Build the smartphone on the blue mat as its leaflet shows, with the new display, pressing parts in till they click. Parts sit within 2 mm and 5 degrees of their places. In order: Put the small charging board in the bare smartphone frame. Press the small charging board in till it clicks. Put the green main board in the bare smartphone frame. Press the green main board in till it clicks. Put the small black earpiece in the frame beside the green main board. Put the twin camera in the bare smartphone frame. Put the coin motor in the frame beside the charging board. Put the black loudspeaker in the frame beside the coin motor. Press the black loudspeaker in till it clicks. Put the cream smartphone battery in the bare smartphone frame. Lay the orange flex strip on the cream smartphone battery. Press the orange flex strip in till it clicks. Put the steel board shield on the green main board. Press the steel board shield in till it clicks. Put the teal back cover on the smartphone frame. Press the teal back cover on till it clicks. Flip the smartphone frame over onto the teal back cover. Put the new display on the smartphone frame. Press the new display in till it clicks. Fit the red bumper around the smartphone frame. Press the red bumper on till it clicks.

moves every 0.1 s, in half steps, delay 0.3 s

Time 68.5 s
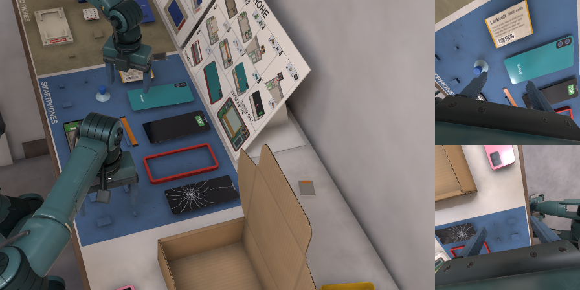C549 R469760432500600500406500466092e444712362 L469775542500600500598500479087e406710580

L507514545503470499500
L503516520500482500500
L502510507500492500500
hold
hold
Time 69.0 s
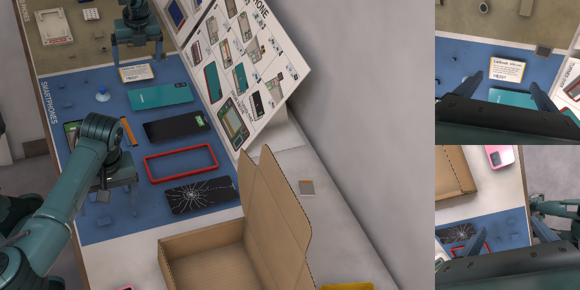C549 R469760432500600500406500466092e444712362 L472777564500600500596500528099e401712585

hold
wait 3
L498504499
L496512499
L494522498
L494528498
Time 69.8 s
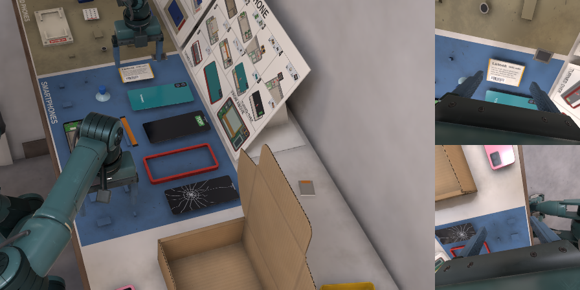C549 R469760432500600500406500466092e444712362 L473778565500600500595500530099e401712585

L494528498
L496526499
L498518499
L500510500
L500504500
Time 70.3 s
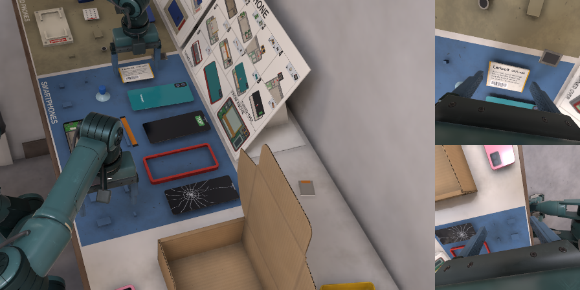C549 R469760432500600500406500466092e444712362 L471785564500600500595500530099e401714586

L500502500
L500500500500500500482
hold
L500500500
hold
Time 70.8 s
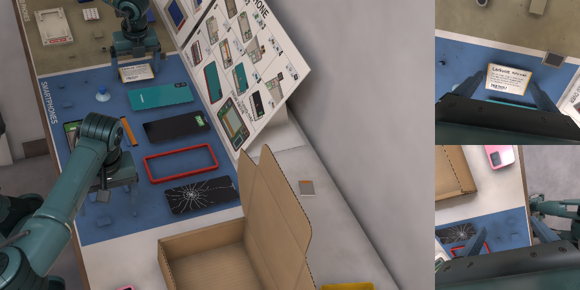C549 R469760432500600500406500466092e444712362 L471787564500600500595500530098e402715587

hold
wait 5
L500488500
L500474496
L494454481500502500500
L485444460500510500500
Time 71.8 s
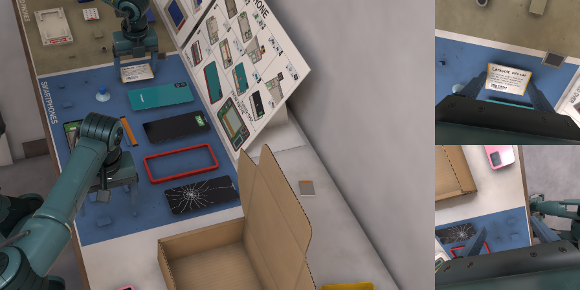C549 R469760432500600500406500466092e444712362 L471786564500600500595500530086e401715587

L472456432500528500500e493466489
L462474407500546500500
L456490394499566502500
L456498394499580502500
L456500394499584502500
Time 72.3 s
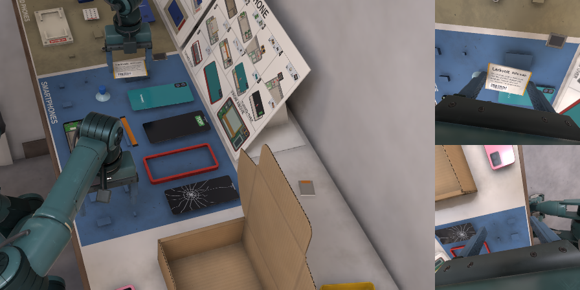C549 R469760432500600500406500466092e444712362 L467775553500600500599499516086e400709585

L456500394497584501500e528492472
L458502395497584501500e532490465
L460504400498584499500
L467514417498576499500
L474524439499566502500
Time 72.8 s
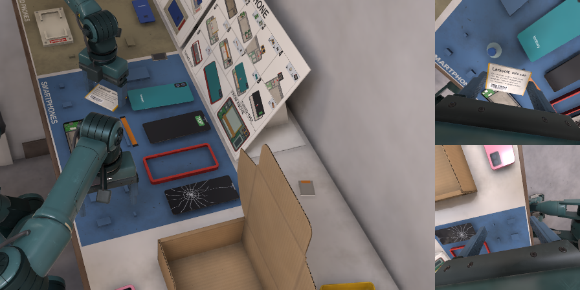C549 R469760432500600500406500466092e444712362 L454775521500600500578500438086e407706577

L487526467499548502500
L496524488498528499500
L501514498498512499500
hold
hold
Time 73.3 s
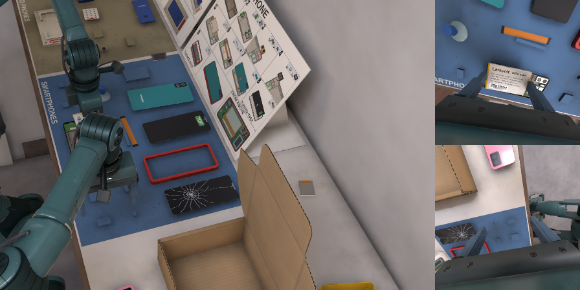C549 R469760432500600500406500466092e444712362 L448780507500600500535500406086e414710572

hold
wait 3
L496504492503500499500
L491508484503500497500
L489514477506500496500e513488477
L488520476506500496500e515488471
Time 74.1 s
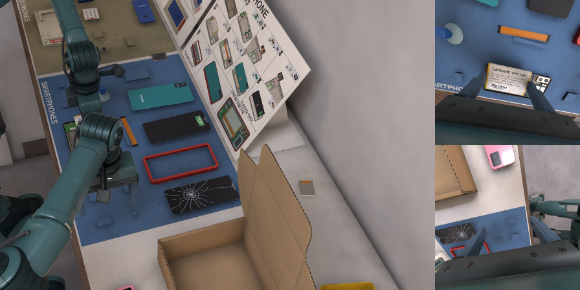C549 R469760432500600500406500466092e444712362 L448781507500600500534500406086e415710572

L490520481504500495500
L495518490
L500512496
L501508498
L501504498
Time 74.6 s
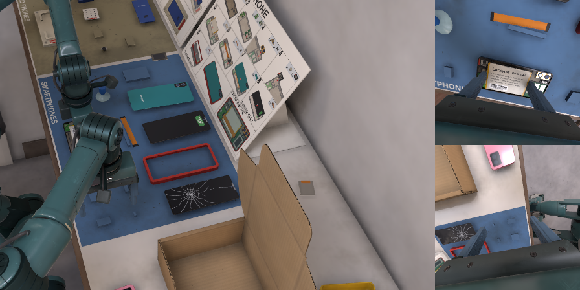C549 R469760432500600500406500466092e444712362 L446785501504600504534503406086e418708566

L501502496
hold
L501500498498500499500
L500500500496500499500
L497502501496500499500
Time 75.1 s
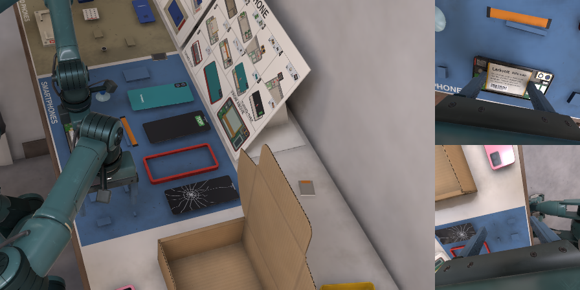C549 R469760432500600500406500466092e444712362 L446787501504600504534503406086e419709565

L496502499
L494500498
L496500499499500502500
L498500499498500506500
L500500500497500508500
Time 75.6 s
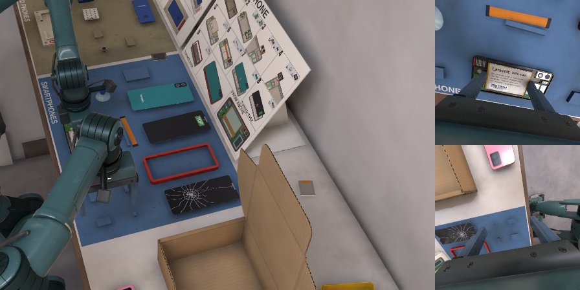C549 R469760432500600500406500466092e444712362 L445788500505600502534500406086e419709566

L500500500498500506500
hold
L500500500499500502510
L502500501500500500505
hold
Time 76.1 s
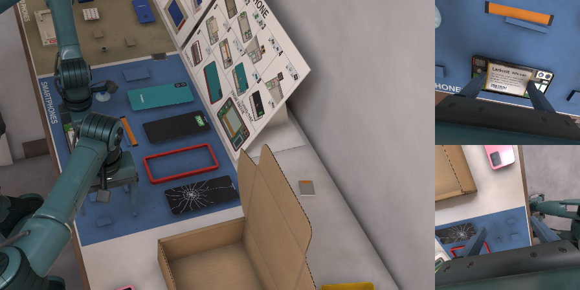C549 R469760432500600500406500466092e444712362 L445788500500600500534500406086e419711567

hold
hold
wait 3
L500494500
L500488500500500500460
L501478503500498500460
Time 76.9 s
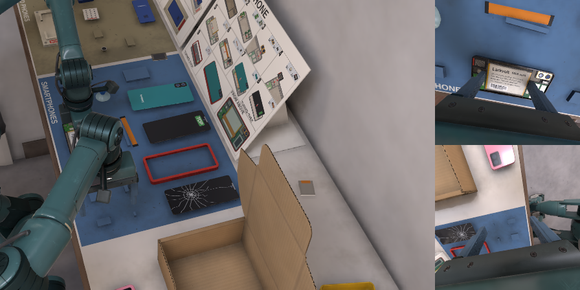C549 R469760432500600500406500466092e444712362 L445788500500600500534500406091e419711567

L507470505500492500460
L515470512500478500460
L524472522500462500460
L531480526500444500461
L536488530500430500500e488484504
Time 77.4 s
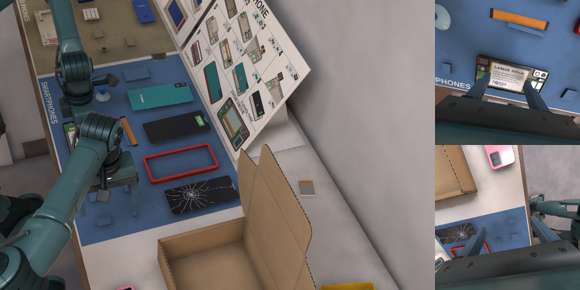C549 R469760432500600500406500466092e444712362 L446782501500600500538500408066e418709568

L536494530500422500500e491484501
L536496530500422500500e493488502
L536500530500422500500e496492500
L538500531502422501500e496492499
L538500531502422501500e498492495
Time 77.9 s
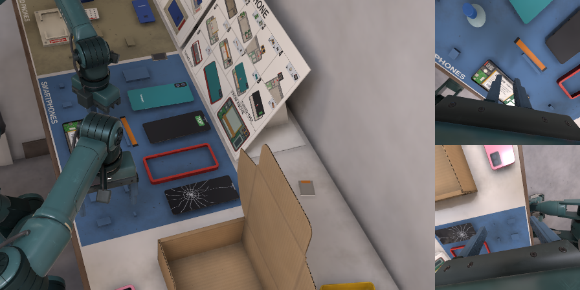C549 R469760432500600500406500466092e444711362 L456778510500600500588500452022e414705569

L534500530500424500500
L529500526501434498500
L524500522501446498500
L518500515500462500500
L510500508500478500500
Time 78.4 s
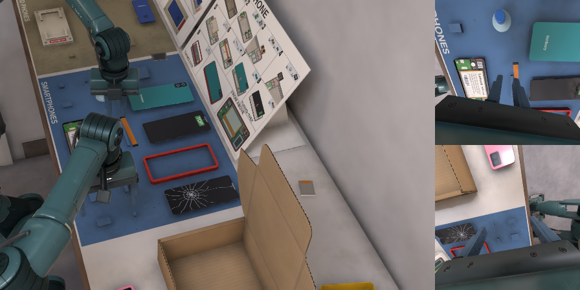C549 R469760432500600500406500466092e444712362 L465778518500600500598500520022e414703569

L503500503502490501500
L502500501
hold
hold
hold
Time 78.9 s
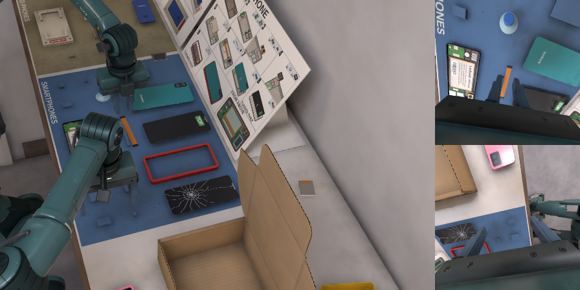C549 R469760432500600500406500466092e444712362 L468778520500600500592500540022e414703568

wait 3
L500506500
L500516500
L500528500
L500538500
L501540498
L500536500
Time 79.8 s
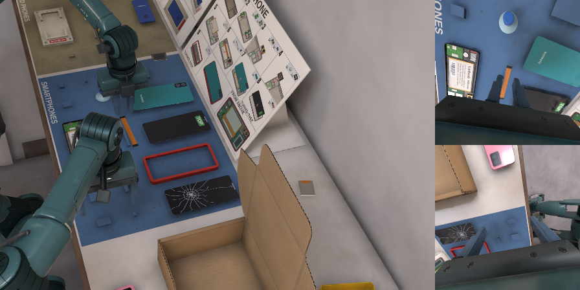C549 R469760432500600500406500466092e444712362 L468781520500600500592500540022e415705568

L500524500e502504501
L500514500e501500498
hold
hold
hold
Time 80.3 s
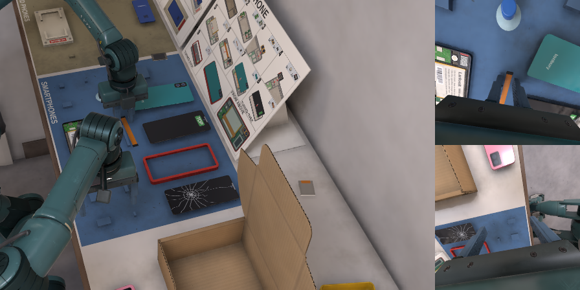C549 R469760432500600500406500466092e444712362 L468789520500600500592500539022e417708567

hold
hold
hold
L500500500498500499487
hold
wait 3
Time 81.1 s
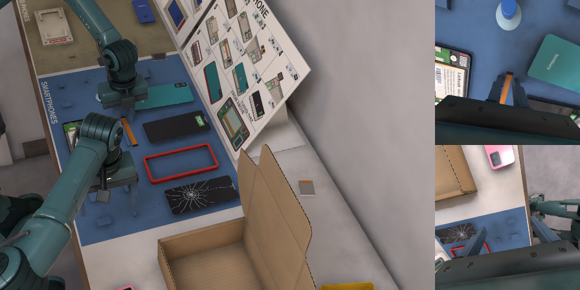C549 R469760432500600500406500466092e444712362 L468789520501600500592500539012e416707568

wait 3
L498478499
L492458499
L467456496500504500500
L442466496502506501500
L444484496500508500500
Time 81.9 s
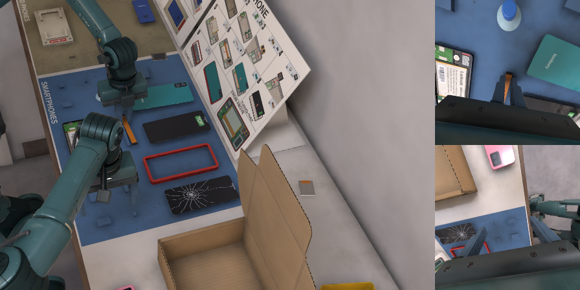C549 R469760432500600500406500466092e444712362 L467785520500600499592500540011e415706568

L463500497500508500500
L484506498
L494502498
L498500499499500502500
hold
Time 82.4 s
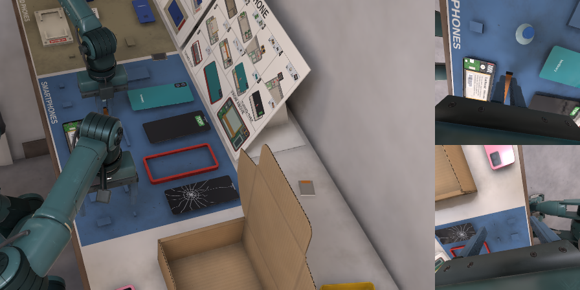C549 R469760432500600500406500466092e444712362 L456781519501600500594499534011e409702572

hold
hold
hold
L493500495
L481500487e498488495
L466500477e495482492
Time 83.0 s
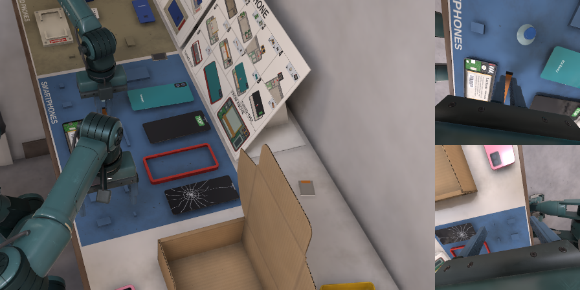C549 R469760432500600500406500466092e444712362 L456781519500600500594500534011e409702572

L454502470
L448506468
L450512469
L457518471
L467520479
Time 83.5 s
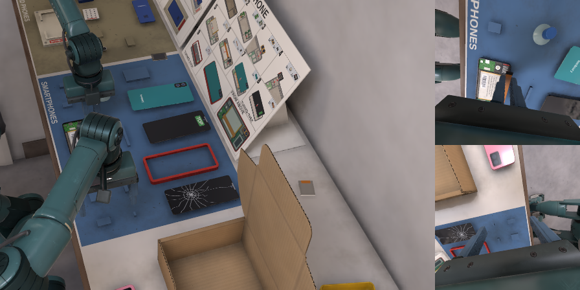C549 R469760432500600500406500466092e444712362 L446782512500600500594500534011e408698570

L480518486
L489516494
L495512496
L498506499
L500502500
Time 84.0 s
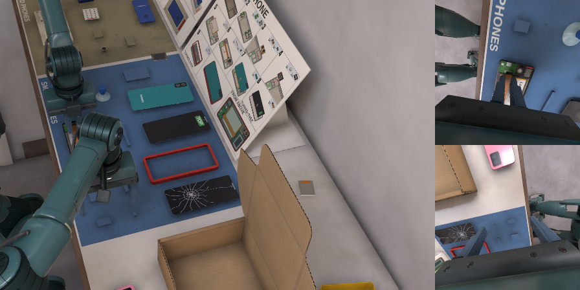C549 R469760432500600500406500466092e444712362 L439786507500600500594500534011e410698568

L500502500500500500506
hold
hold
hold
hold
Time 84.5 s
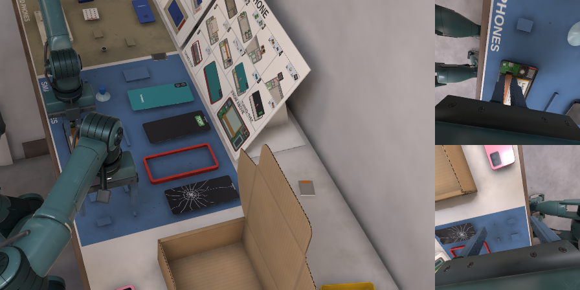C549 R469760432500600500406500466092e444712362 L438787507500600500594500534017e410698568

hold
L511494470
L520492446500500500483e531492450
L513494458
L505498487
L500500500
hold
